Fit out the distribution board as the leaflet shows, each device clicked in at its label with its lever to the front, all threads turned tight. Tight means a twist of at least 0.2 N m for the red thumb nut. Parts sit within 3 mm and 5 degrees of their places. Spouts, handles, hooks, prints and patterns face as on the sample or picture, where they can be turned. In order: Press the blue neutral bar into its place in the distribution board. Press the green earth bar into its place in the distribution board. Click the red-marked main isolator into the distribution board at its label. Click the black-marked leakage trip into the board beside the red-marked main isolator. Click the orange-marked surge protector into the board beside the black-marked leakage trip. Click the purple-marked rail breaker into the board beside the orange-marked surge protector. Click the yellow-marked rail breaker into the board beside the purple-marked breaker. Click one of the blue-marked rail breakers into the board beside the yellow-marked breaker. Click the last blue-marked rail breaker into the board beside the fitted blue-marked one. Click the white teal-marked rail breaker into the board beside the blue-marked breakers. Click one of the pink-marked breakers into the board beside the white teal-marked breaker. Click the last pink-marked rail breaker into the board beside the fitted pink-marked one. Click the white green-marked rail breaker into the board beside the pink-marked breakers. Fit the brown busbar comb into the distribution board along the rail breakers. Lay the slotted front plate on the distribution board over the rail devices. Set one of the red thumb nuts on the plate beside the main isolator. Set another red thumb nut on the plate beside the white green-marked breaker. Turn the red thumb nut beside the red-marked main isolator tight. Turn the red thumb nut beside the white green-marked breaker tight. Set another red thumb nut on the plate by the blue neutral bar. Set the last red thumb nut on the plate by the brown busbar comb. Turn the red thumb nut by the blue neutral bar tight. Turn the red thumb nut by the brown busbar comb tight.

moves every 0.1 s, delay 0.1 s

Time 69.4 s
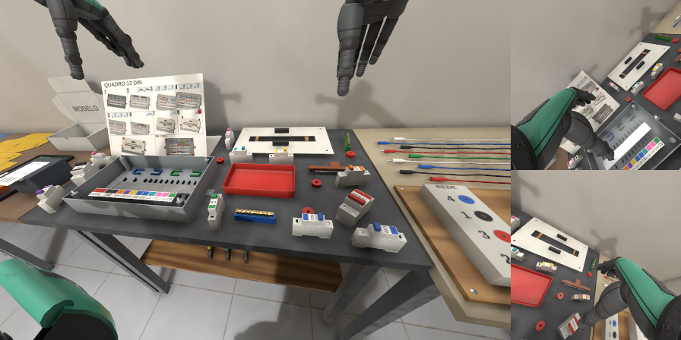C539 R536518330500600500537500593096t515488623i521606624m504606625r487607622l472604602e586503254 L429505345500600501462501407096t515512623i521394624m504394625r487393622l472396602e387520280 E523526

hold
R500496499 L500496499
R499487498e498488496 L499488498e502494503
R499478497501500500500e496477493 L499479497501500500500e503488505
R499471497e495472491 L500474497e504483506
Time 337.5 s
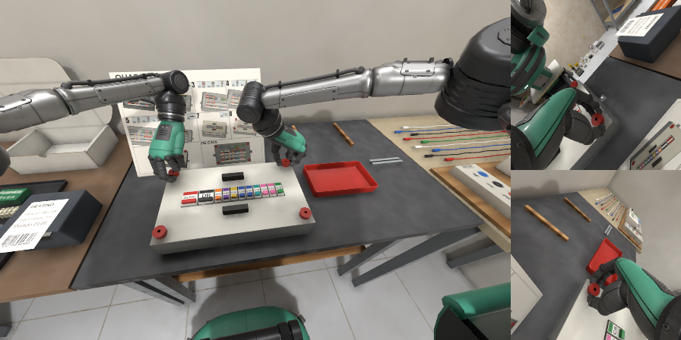C547 R524586341500600500598500520021t514529624i524565625m506565625r490543556l478542551e573515302 L445586330502600500514500599021t516471624i524436625m506435625r490457556l478459551e416528283 E491538

Rt500498500i500502500m500502500 Lt500502500i500498500m500498500
Rt500498500i500502500m500503500 Lt499502500i500498500m500497500
Rt500497500i500504500m500504500 Lt499505500i500495500m500495500r500500501l500500501
Ri500502500 Lr500501502
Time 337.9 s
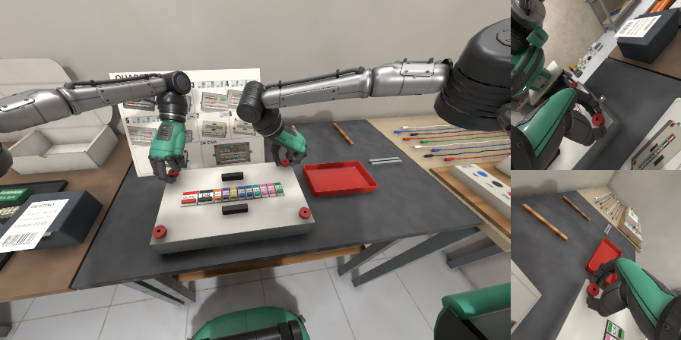C547 R524586341500600500598500521026t514527624i523567625m506568624r490543556l478542551e573515303 L445586330500600500515500599026t516474625i524433625m506432625r490457556l478459551e416528283 E491538

Rt500497500i500502500r500499502l501498502 Lm500497500r500502506l501502505
Ri500502501m500501501r500498506l500498505 Lr500501504l500501503
Rm500501501r500498504l500499504 Li500499500l501503504
Rt501499501m500501501r500497504l500499503 Lr500500502l501502503
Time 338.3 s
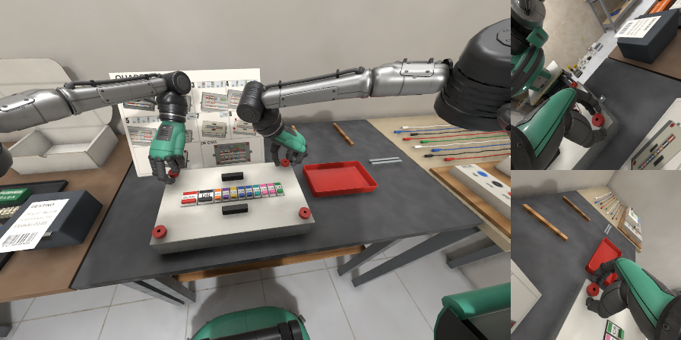C547 R524586341500600500598500521032t514524624i524570625m506571625r490541560l478540555e573515303 L445586330500600500515500599034t515478625i524429625m507429625r490459561l478460555e416528283 E491538

Ri500501500r500499505l500500502
Lr500500502
Rl501500502 Lr500500502l500499501
R500500500500499500500t500499500i500501500m500501500r500500502 L500499500500498500500t500501500i500498500m500499500r500500502
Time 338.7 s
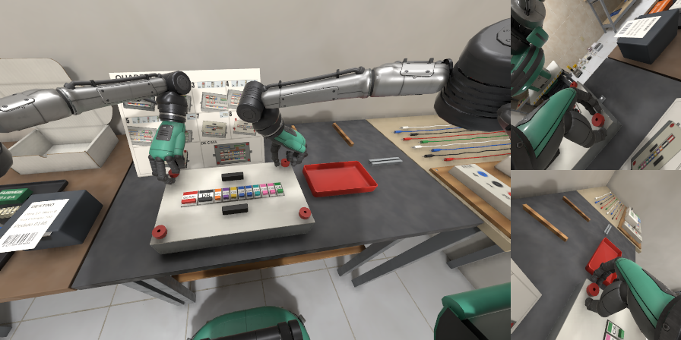C547 R524586341500600500598500521033t515523625i524571625m506571625r490540565l478540557e573515303 L445586330500600500515500599034t515478625i524429625m507429625r490459563l479462558e416527283 E491538

R500499500500488500500t500498500i500501500m500502500r500500501l500500502e506493498 L500499500500487500500r500500502l500499501
R500498500500474500500i500501500l500500502 L500498499500474500500m500499500l500500501
R500497500501459500500i500501500 L500498499501459500500r500501501e482500491
R501498500500447500500 L499498499501447500500
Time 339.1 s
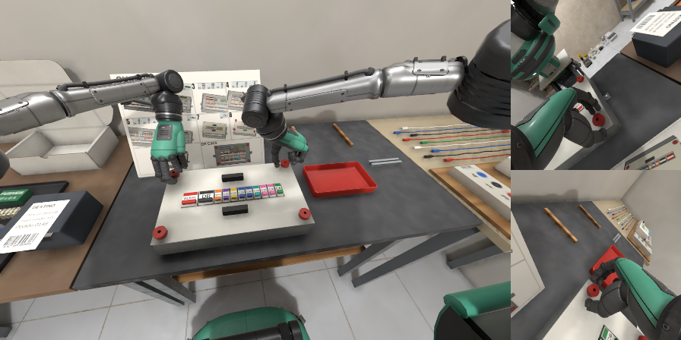C546 R524587342500600500589500546036t515521625i524572625m506573625r490540566l478539559e576514301 L445586331500600500488500599036t515479625i524427625m507428625r490459565l479461559e414529283 E491538

R501498500500441500500e546495477 L500497499500441500500
R500499499500441500500 L500498499500440500500
R500499499500442500500e549508470 L500499499500440500500e458499465
R501500499500443501500 L500500499500441499500
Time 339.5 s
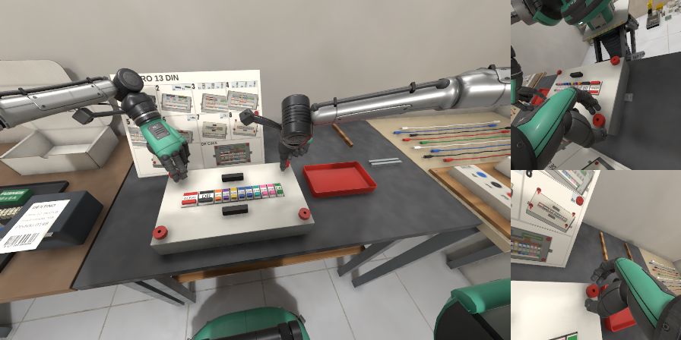C546 R524586342501600500513500599037t515521625i524573625m506573625r490540566l479539559e599513290 L445586331499600500411499546036t515479625i524427625m507427625r490460566l478461559e396529270 E491538

R501500500500447501500e536512472 L500499500500444499500e465492458
R501500501500451501500 L500499500501447500500
R501499501500456501500 L501499500501451500500
R501500501500460501500 L501500499501456500500
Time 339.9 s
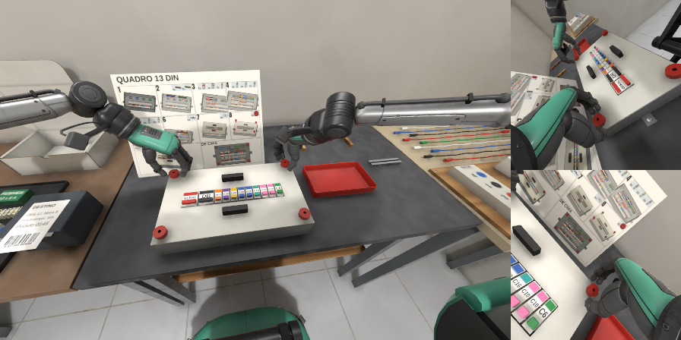C546 R524586342501600500449501586037t515521625i524573625m506573625r490540566l479539559e609517282 L445586331499600500403499478036t515479625i524427625m507427625r490460566l478461559e385527257 E491538

R500500502500462501500 L500499500501459500500e490488479
R500500502500463501500 L500499500500461500500
R501499501500463501500e499527507 L501500500500462500500e497493493
R501499500500461500500 L501500499500462500500
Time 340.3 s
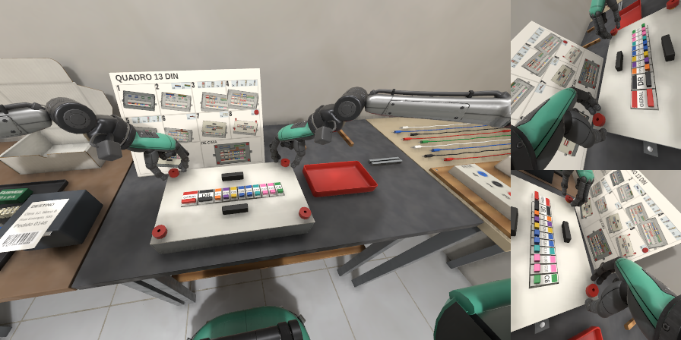C547 R524585342500600500411500546037t515521625i524573625m506573625r490540566l479539559e611521280 L445585330499600500432499426036t515479625i524427625m507427625r490460566l478461559e381521247 E491538

R502501500500459500500 L501500499500462500500e499501501
R499500500500455500500e489505511 L500499500500459500500e502508508
R499500500500450500500 L500500501500454500500
R499500501500444499500 L500500502500449501500
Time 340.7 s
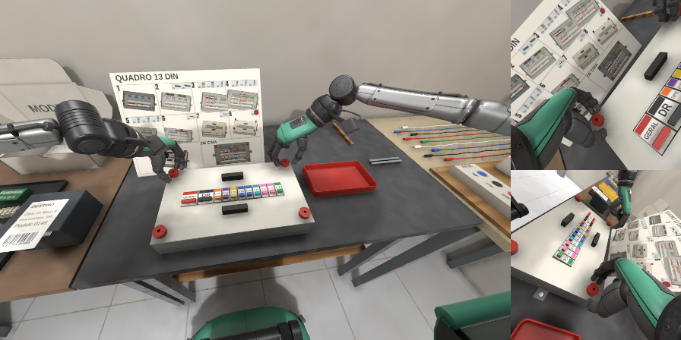C547 R525585342500600500403500475037t515521625i524573625m506573625r490540566l479539559e603529290 L446585330500600499494499400036t515479625i524427625m507427625r490460566l479461559e381522249 E491538

R499500501500441499500 L500500502500445501500
R499500500500441500500e449500529 L501499501500442501500
R500500499500441499500e448494524 L500499500500441501500e538491544
R500499499500440499500t500501500i500498500m500498500 L500499500500440502500t500498500m500501500e542494542
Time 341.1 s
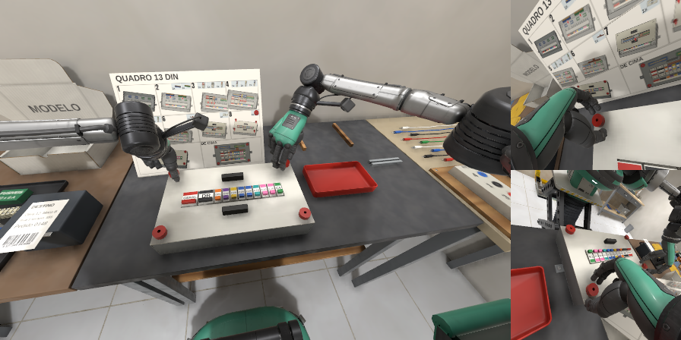C546 R524586342499600500447499415037t515521625i524573625m506573625r490540566l479539559e588531300 L446586331501600500562499421036t515479625i524427625m507427625r490460566l479461559e389521261 E491538

R500501500500439498500 L500502499499440501500t500493499i499503500m500504499r500500499l500499499e542498537
R500501501501445498500i500499500 L501502499498446501500t500498500i499500500m500501500r500500501l501500500e541490529
R501501500501456498500e478487504 L501502499498456501500t500501500i500501500e535487519
R501501499501472499500t500507500i500494500m500495500 L501500499499471501500t499497500i500504500m500504500r500500501l500500501e522490511
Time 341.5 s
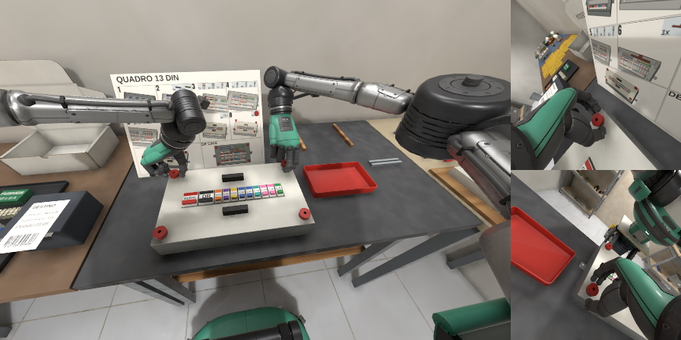C546 R524587342500600499533499406034t515522625i524571625m506571625r490540566l479539559e568527306 L446587331500600500600500498032t515476624i523428625m507429625r490460566l479461559e409516278 E491538

R501499500501487499500t500512500i500489500m500489500 L500499499500487500500t500490500i501510500m500511500
Rt500504499i500498499m500498499 Li500511500m500511500
Rt501508498i500497499m500497499r500500498l500500499 L500499500t500498500i500501500m500501500r500500499
Rt501514495i499496498m500496497r500500497l501500497 Lt501493498i499500499m499502498r500499498l501500498
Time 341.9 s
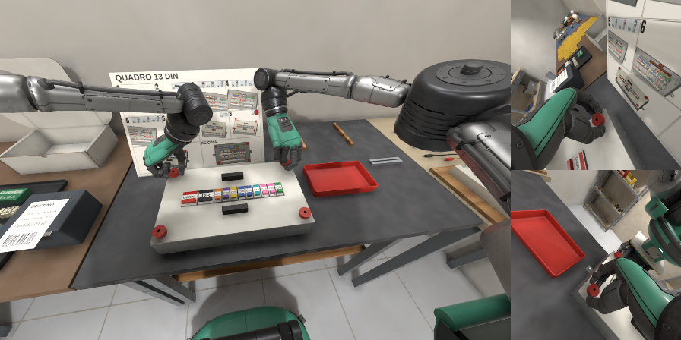C547 R524586342500600500544500410024t515527625i524565625m506566625r490540566l479539559e567526306 L446586330500600500600500510021t515471625i524436626m507436626r490460566l478461560e412515279 E491538

Rt501516496i499493499m500493498 Lt501488496i499502499m499504497r500500497
Rt501515496r500500497 Lt501487495i499504498m500506497r500500497l501500497
Rm499493498r500500497l501500498 Lt501486495i499507498m500508497r500500497
R500500499500508500500i499494498l500500498 L499499500500507500500t501487496r500500497l501500497
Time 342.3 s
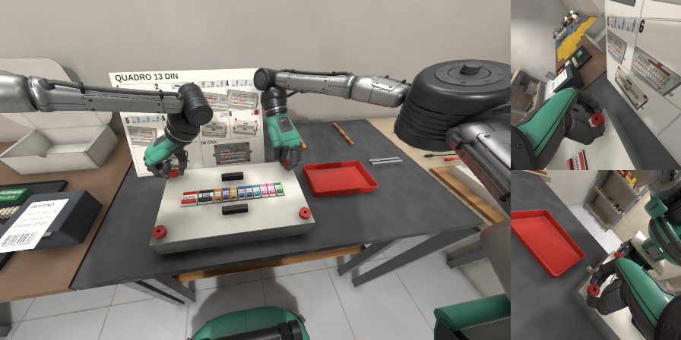C547 R524586342500600500544500410020t515529624i523564625m507565625r490540562l479539557e567526306 L446586330500600500600500510020t515470624i523435625m506435625r490460563l479461557e412515279 E491538

R500500499500521500500r500500497l500500498e506502499 L500499500500520500500r500500497
R500500500500535500500m500494498l500500498 L500499500500535500500r500500497l500500498
R500500500500549500500r500501497l500501498e525502494 L499499500501549500500r500500497l500500498e472490478
R500500500501557501500 L499499500501557499500t501485496l500500498
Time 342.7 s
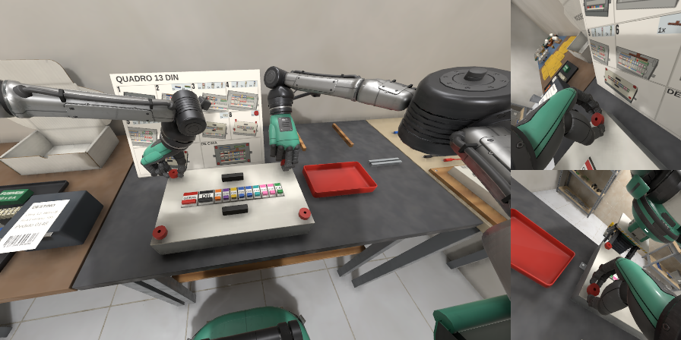C546 R524587342501600500507499400020t514530624i523564625m506564625r490540559l479539554e570527306 L446587331500600499596500472019t515470624i523436625m506436625r490460560l479461554e408514276 E491538

R500500500501559501500e546500485 L500499500500559499500r500499498l500499498e461498464
R500500500500560501500r500501498l500501498 L500499500500559500500
R500500501500560501500e551497474 L500499500500558499500r500499499l500499499e464508459
R500501501500558501500 L500500500500555499500t501484495r499499499l500499499
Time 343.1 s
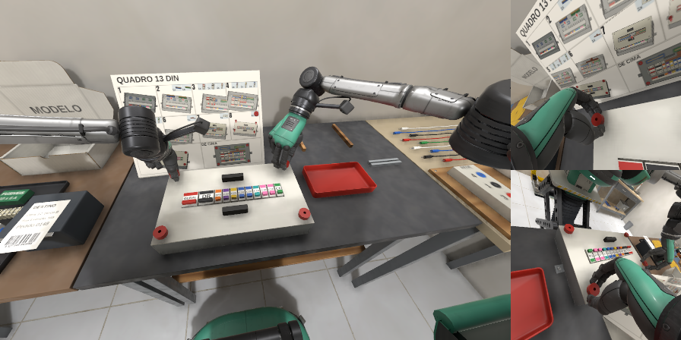C546 R524587342501600499427500431020t515530624i524564625m506564625r490541557l478541552e588528300 L446587331500600499540499409019t515470624i523436625m506436625r490459558l479460552e392513262 E491538

R500500501500555501500r499502499l500501499e542494469 L500499500501552499500e478510468
R500500501501552501500 L500500500500548499500
R500500501501547501500 L500499500500543499500r500499499l500499499
R500500501500542501500e518488481 L500499500501539499500
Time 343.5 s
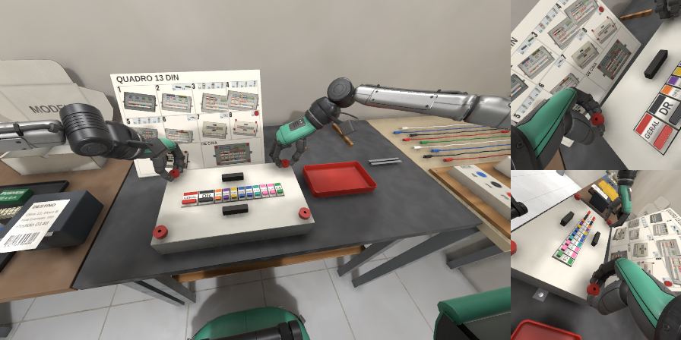C546 R525587342500600500400500504019t515530624i524564625m506564625r490543556l478542551e605525287 L446587330500600499468499405019t515470624i523435625m506436625r490459557l478459551e382517249 E491538

R500500501500540501500 L501499501501538499500e496516500
R500500501500539500500 L501499501500538499500e498524505
R500500501500537500500e504494494 L501499500500539499500
R500500501500537500500e503506499 L501499500500540500500
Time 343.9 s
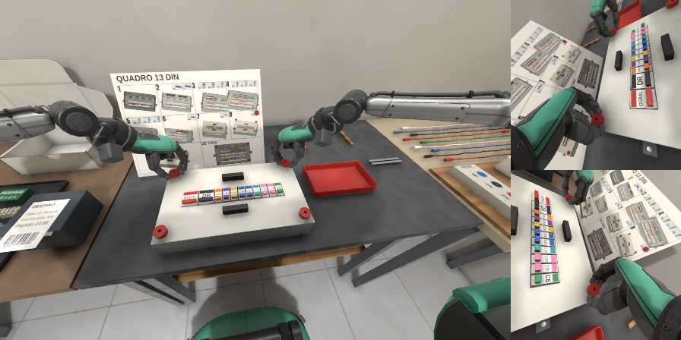C546 R525587342500600500419500558019t515530624i524564625m506564625r490543556l478542551e611519280 L445587330500600500423500437019t515470624i523435625m506436625r490458556l478458551e381524248 E491538

R500500501500538500500 L501499500500541500500
R500500501500544500500 L501499500500547499500
R500500501500550500500 L501499500500554499500
R500500501500554500500e473501527 L501499500500558499500t500485496r500499500e533504542
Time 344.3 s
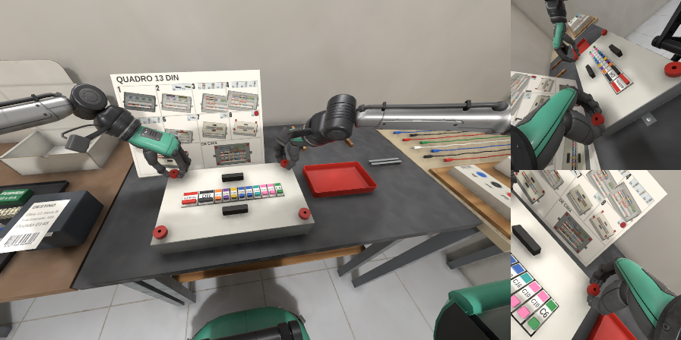C546 R524587342499600500466500594019t514530624i524564625m506564625r490543556l478542551e610520281 L445587331500600500400500497019t515470624i523435625m506436625r490458556l478458551e385529257 E491538

R501500501500556499500 L501499499500559500500
R501500501500559499500e454495534 L501499499500560500500e542498539
R500500501500560499500e448490531 L501499499500561501500
R500500500500561499500t503515496 L500499499500561501500
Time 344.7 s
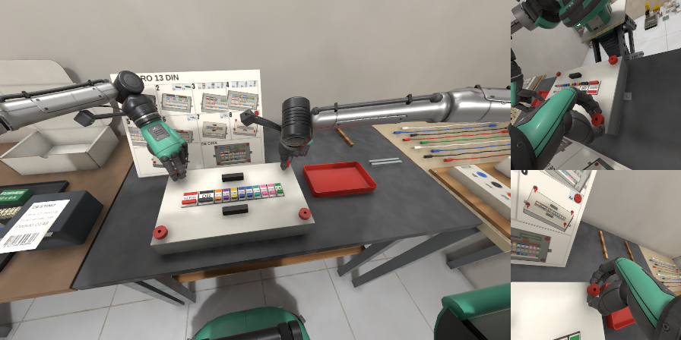C546 R524587342499600500547500588019t514529624i524563625m506564625r490543556l478542551e596519293 L445587331501600501433500574019t515470624i523436625m506436625r490457556l478458551e400530274 E491538

R500500500500558499500e450496521 L500499499500558501500
R500500499499548499500e460492513 L500499499500548501500e523494513
R500499499499536499500t503511497i499497499m500496498e469489507 L500498499500536502500t499489497i500503499m500505498
R500499499499520500500t501503500i500499500m500499500 L500498499500520502500t500497499i500501500m500501500
